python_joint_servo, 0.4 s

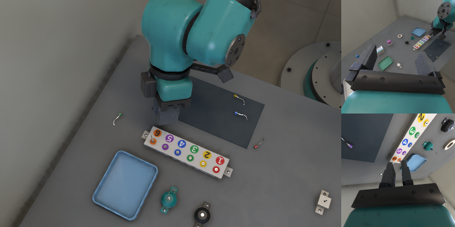R joints -13 68 55 -12 39 34, 868 -41 77, 34 27 -90, 21 91 36, 18. L joints -15 21 131 21 -48 124, 599 200 293, 97 -7 -24, -17 -89 -42, 94. Camera 968 188 656, -17 -35 -92, -83 55 -6
right.servo_j([-0.234, 1.195, 0.959, -0.210, 0.673, 0.594])
right.gripper.move(0.018)
left.servo_j([-0.255, 0.360, 2.288, 0.360, -0.845, 2.156])
left.gripper.move(0.094)

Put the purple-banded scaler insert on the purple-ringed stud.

right.servo_j([-0.201, 1.088, 1.186, 0.018, 0.347, 1.003])
right.gripper.move(0.032)
left.servo_j([-0.255, 0.360, 2.288, 0.361, -0.845, 2.155])
